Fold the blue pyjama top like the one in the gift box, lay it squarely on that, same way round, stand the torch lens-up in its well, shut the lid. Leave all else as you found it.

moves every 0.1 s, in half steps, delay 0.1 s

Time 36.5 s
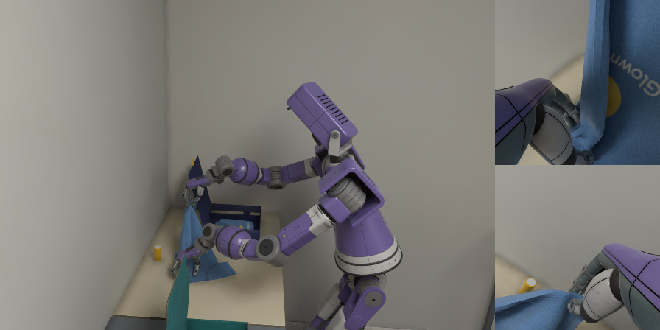C519 R452686674481598501402481506000t516541623i521557625m504556625r488551622e545668711 L453742628500600500600500494042t515482624i521425626m504425625r488424622e533684575

hold
Lt500497500i500503500m500503500r500503500
Lt500496500m500501500r500507500
Lt500498500m500502500r500502500
Lt500496500i500503500m500502500r500505500
Lt500498500i500503500m500503500r500501500
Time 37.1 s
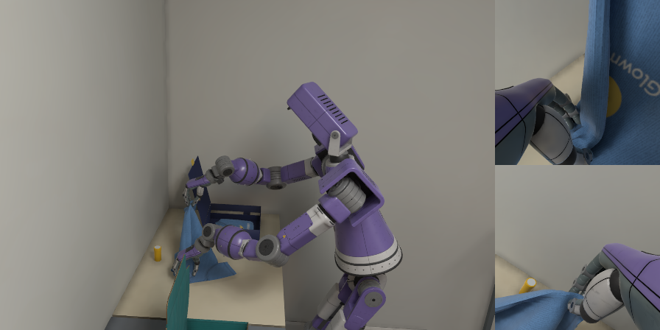C519 R452686674481598501402481506000t516541623i521557625m504556625r488551622e545668711 L453742628500600500600500494036t515478624i521428626m504427625r488429622e533684575

Lt500497500m500501500r500505500
Lt501491498i500506499m500503499r500504500
Lt501486497i500509498m500504499r500504500
Lt501487497m500505499r500503500
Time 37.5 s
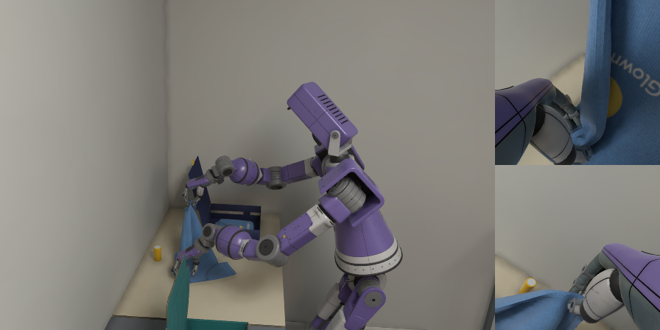C519 R452686674481598501402481506000t516541623i521557625m504556625r488551622e545668711 L453742628500600500600500494026t516472623i521432625m504430625r488433622e533684575

Li500506499r500503500
Lt500495499i500504500m500503500r500503500
Lt500496499i500504499m500503499r500503500
Lt500496499m500503500
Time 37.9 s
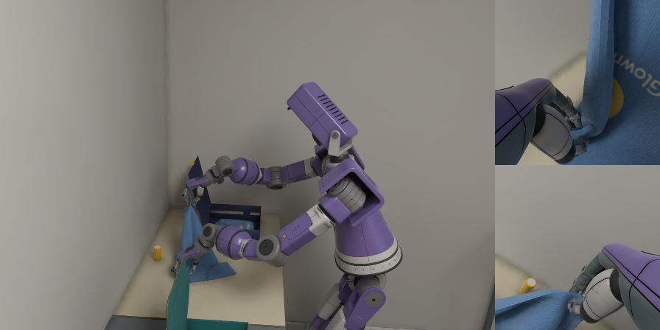C519 R452686674481598501402481506000t516541623i521557625m504556625r488551622e545668711 L453742628500600500600500494010t516462621i521439624m504434624r488437622e533684575

Lt500496499i500504499m500503500r500503500
hold
Lm500502500
Lt500496499i499504499m500502499r500502500
hold
Lm500502500
Lt501495499i500504499
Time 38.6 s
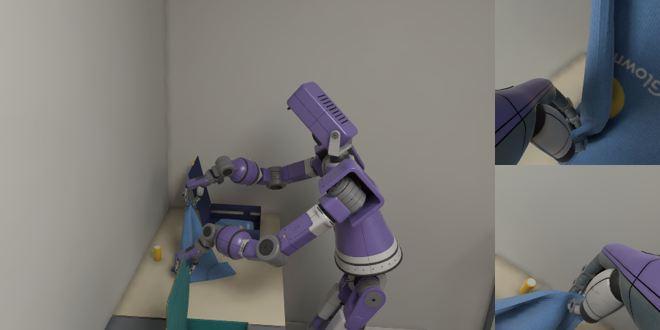C519 R452686674481598501402481506000t516541623i521556625m504556625r488551622e545668711 L453742628500600500600500494004t516460622i521441624m504439624r488442622e533684575

Lr500501500
Li500505499m501502500
Lt500494498r500502500
Lm500503499
Li500506498
hold
Lr500501500
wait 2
L499496494
L498490488
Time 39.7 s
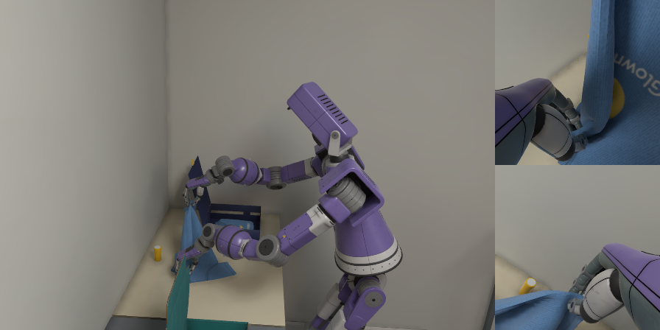C519 R452686674481598501402481506000t516541623i521556625m504556625r488551622e545668711 L453742628500600500600500494004t516460622i521442624m504440624r488444622e533684575

L497484482t501493498
L497480478500500502500
L496476474
L496472474500500502500
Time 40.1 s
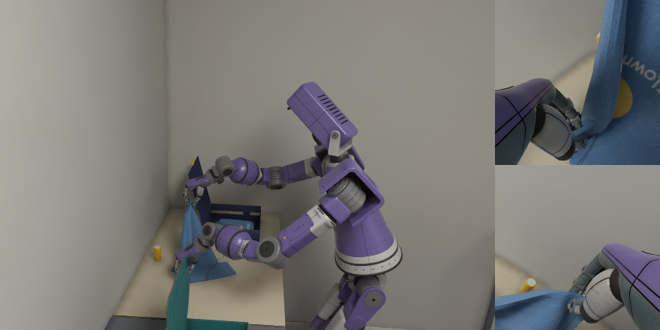C519 R452686674481598501402481506000t516541623i521556625m504556625r488551622e545668711 L453738623499600500600501494003t516459622i521442624m504441624r488444622e533684570

L496470472500500502500e496492464
L497470470500500502500e496490464
L495468470500500502500
L496466472501500504500m500502500
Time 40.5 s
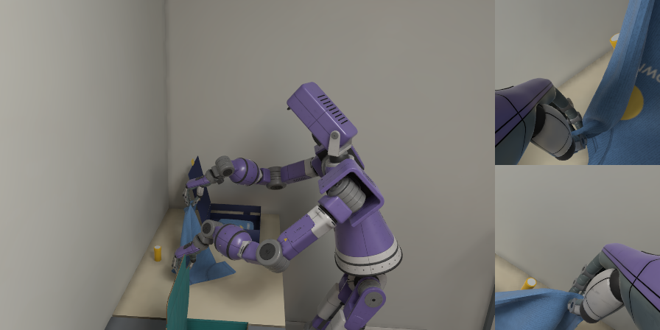C519 R452686674481598501402481506000t516541623i521556625m504556625r488551622e545668711 L452731617497600500600503494003t516459622i521442624m504441624r488444622e532682563

L498470474
L498470476500500502500
L495468479500500502500m500503499r500501500
L497468478501500504500i499507499
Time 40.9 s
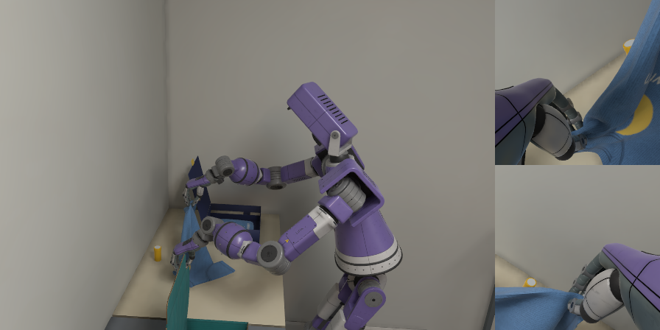C519 R452686674481598501402481506000t516541623i521556625m504556625r488551622e545668711 L451725612495600500600505494003t516459622i521442624m504441625r488444622e532681558

L497468480
L497468480500500502500t501492498i500507498r500501499
L497466480501500504500t501491497i500507497m501503499r500502499
L499466482
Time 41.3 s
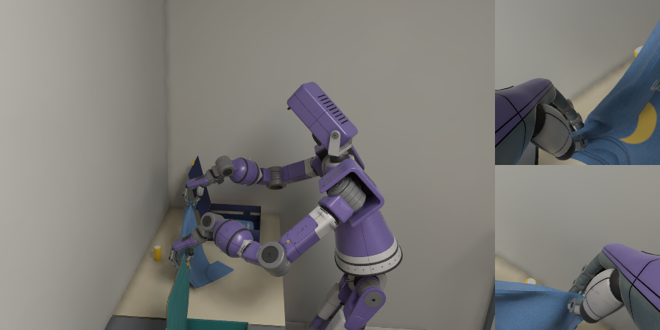C519 R452686674481598501402481506000t516541623i521556625m504556625r488551622e545668711 L450718608492600501600508494003t516460623i521443625m504442625r488445621e532680554

L497466482501500504500
L498464484499500504500r500501500
L497464482499500504500
L498464484501500504500
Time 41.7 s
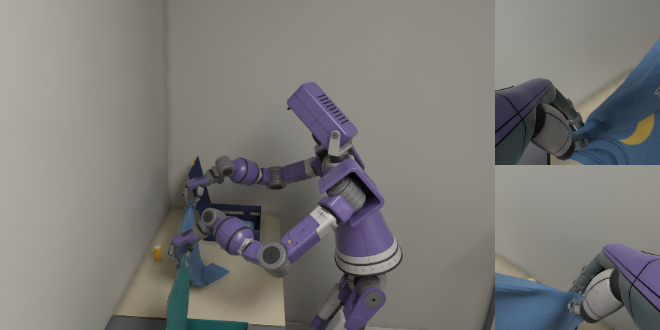C519 R452686674481598501402481506000t516541623i521556625m504556625r488551622e545668711 L450711605489599500599511494003t516460623i521442625m504442625r487446622e532678550

L498464486501500504500
L498464486
L498464488501500504500e493482483
L498464488501500504500e495482483
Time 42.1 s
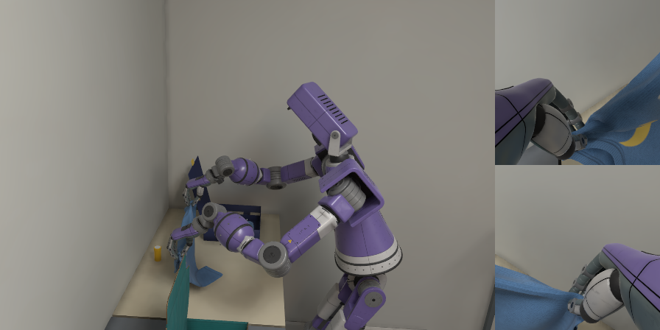C519 R452686674481598501402481506000t516541623i521556625m504556625r488551622e545668711 L449704602487599501599513494003t516460623i521442625m504442625r487446622e532676548

L498460488501500504500
L496458488501500504500
L496458488
L498458488499500504500
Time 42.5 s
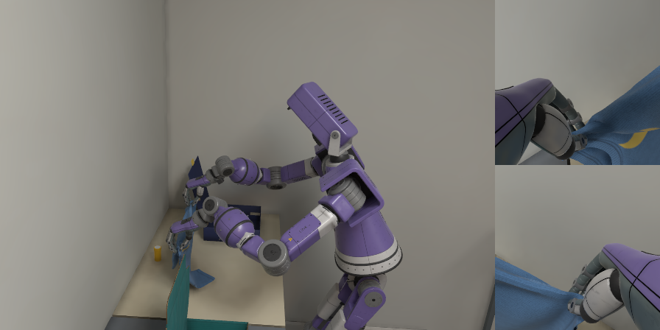C519 R452686674481598501402481506000t516541623i521556625m504556625r488551622e545668711 L448695600484599501599516494003t516459623i521442625m504442625r487446622e531672545

L498460490
L499466494501500504500
L499472494
L499480496
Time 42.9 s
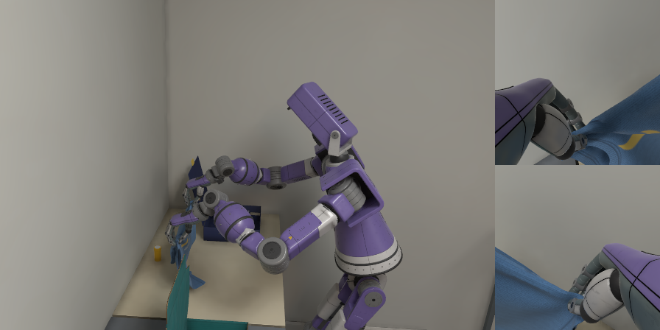C519 R452686674481598501402481506000t516541623i521556625m504556625r488551622e545668711 L448689598481598501598519495003t516459623i521442625m504442625r487446622e530670544

L500488498
hold
L500500500
hold
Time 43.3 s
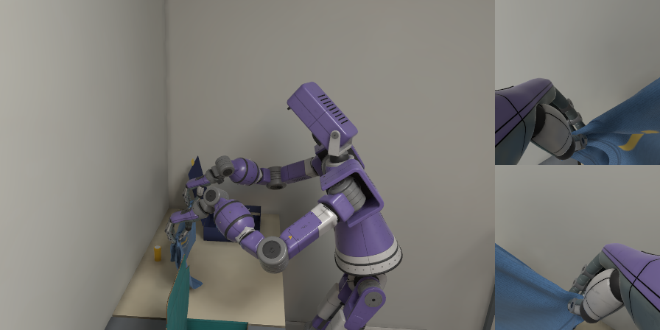C519 R452686674481598501402481506000t516541623i521556625m504556625r488551622e545668711 L448686598481598501598519495003t516459623i521442625m504442625r487446622e530669543

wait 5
R498494500 L498494500500500502500
R496488501500500502500 L496488501
R496482501 L494482499501500504500
R494480501501500504500 L494480499
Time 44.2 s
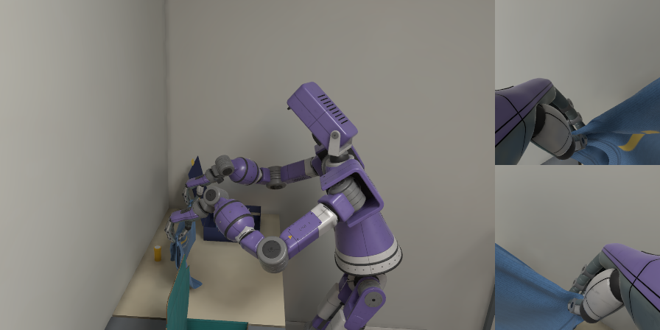C519 R452685674480598501402480506000t516541623i521556625m504556625r488551622e545668711 L447685598480598501598520495003t516459623i521442625m504442625r487446622e529669543

R492476501501500504500 L492476499501500504500
R492474501501500506500 L492474501501500506500
R490470502501500506500 L490470502499500506500
R490470502499500506500 L490468500499500506500
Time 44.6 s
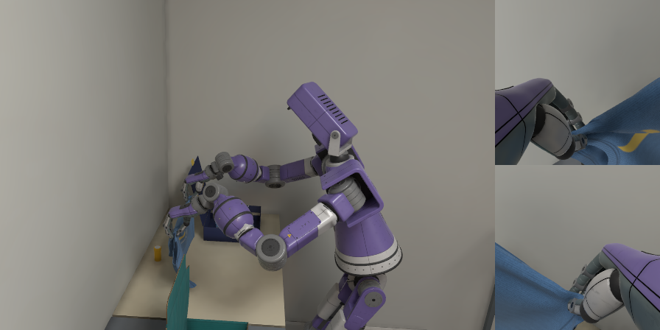C519 R450680675477597502403477506000t516541623i521556625m504556625r488551622e544666711 L446680598477597502597523495003t516459623i521442625m504442625r487446622e528667544

R490466502499500506500 L490466500501500506500
R490468502 L490468500501500506500
R490468502501500506500 L490468500501500506500
R490468502501500506500 L490468500
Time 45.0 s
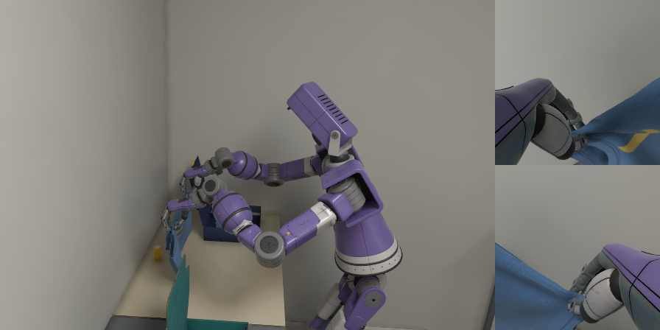C519 R448674675474597502404474506000t516541623i521557625m504556625r488551622e542664711 L444674598473596502596527494003t516459623i521442625m504442625r487446622e527665544

R490470502501500506500 L490470500501500504500
R490472500501500504500 L490472500499500506500
R492476501501500504500 L492476499
R494476501501500504500 L494476501501500504500
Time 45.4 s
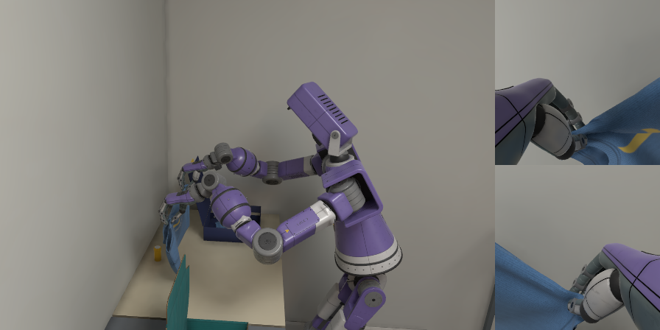C519 R446668675470595502405470506000t516541623i521557625m504556625r488551622e541662710 L441668598470595502595530494003t516459623i521442625m504442625r487446622e525663545

R494482503501500504500 L494482501501500504500
R494486501 L496486501
hold
hold
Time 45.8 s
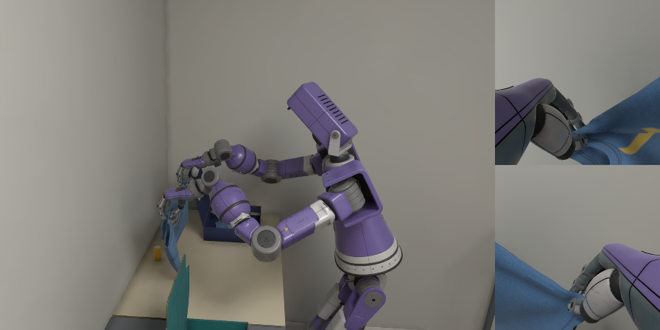C519 R444663675468595502405468506000t516541623i521557625m504556625r488551622e539660710 L440664598468595502595532494002t516459623i521442625m504442625r487446622e524661546

hold
hold
hold
hold
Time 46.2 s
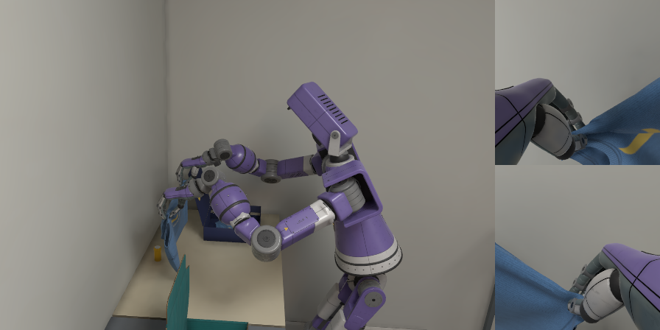C519 R444663675468595502405468506000t516541623i521557625m504556625r488551622e539660710 L440663598468595502594532494002t516459623i521442625m504442625r487446622e524661546

hold
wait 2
R504506499 L502506500
R508514501 L508514499e506504489
R514522500 L514522498
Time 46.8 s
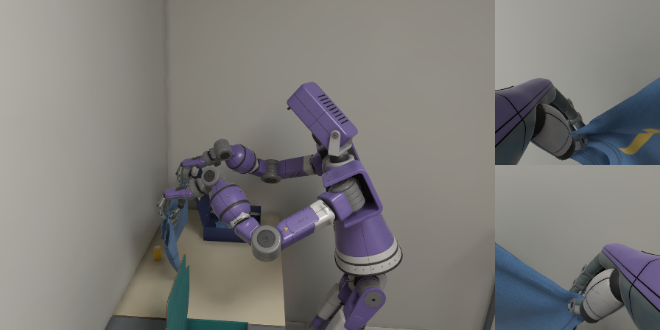C519 R445664675468595502405468506000t516541623i521557625m504556625r488551622e540661710 L440664598468595502594532494002t516459623i521442625m504442625r487446622e524662545

R516524500 L516524498
R520526499 L518528499
R520528499 L520528499
R522530499 L522530499
